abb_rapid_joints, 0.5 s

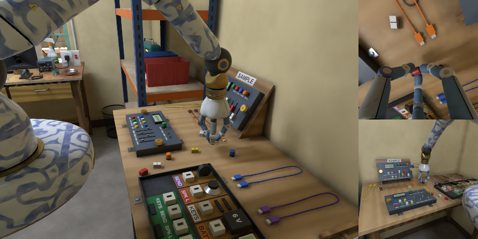R joints -21 52 -15 87 21 40 58, 590 114 47, 5 4 -100, 48 -88 -1, 13, tips 0 -17 146, 10 6 144, -13 8 146. Torso joints 572. Base. Camera 269 -465 426, 30 85 -43, 95 -32 1
MoveAbsJ [-21.1,52.1,-14.6,87.3,20.9,40.0,57.7], vmax, fine, tool0;
g_MoveTo 12.9;
Set_thumb [0.0,-16.7,145.8];
Set_index [10.4,5.9,144.3];
Set_middle [-12.6,7.6,145.5];
Set_torso [572.5];
Set_base [0.0,0.0,0.0];

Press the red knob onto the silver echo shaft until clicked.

MoveAbsJ [10.9,48.7,24.6,106.3,28.0,5.4,14.7], vmax, fine, tool0;
g_MoveTo 0.0;
Set_thumb [0.0,-9.2,142.3];
Set_index [7.9,4.1,143.1];
Set_middle [-6.1,-1.4,141.0];
Set_base [0.1,0.0,0.0];
